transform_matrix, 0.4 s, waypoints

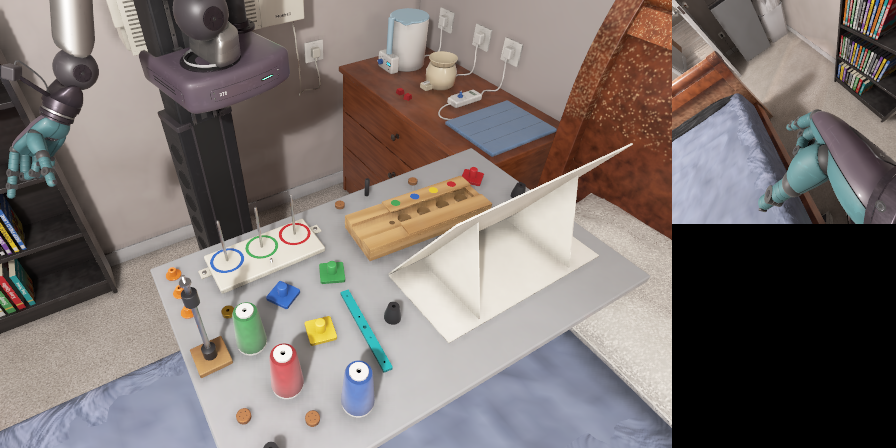R 146 -455 208, 65 -44 -62, -74 -56 -38, 72, tips 15 -12 123, 15 105 124, 6 44 75, -10 40 66, -21 39 60. Base. Camera 1052 -483 754, -55 48 -68, 66 75 -1
matrix: 0.176 -0.738 0.652 0.146 -0.705 -0.557 -0.440 -0.455 0.687 -0.382 -0.618 0.208; gripper: 0.072; thumb: 0.015 -0.012 0.123; index: 0.015 0.105 0.124; middle: 0.006 0.044 0.075; ring: -0.010 0.040 0.066; little: -0.021 0.039 0.060
base: 0.000 0.000 0.000

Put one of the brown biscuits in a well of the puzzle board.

matrix: 0.175 -0.738 0.651 0.146 -0.704 -0.556 -0.442 -0.455 0.688 -0.381 -0.617 0.113; index: 0.016 0.106 0.124; middle: 0.006 0.043 0.075; ring: -0.010 0.041 0.066; little: -0.021 0.039 0.059
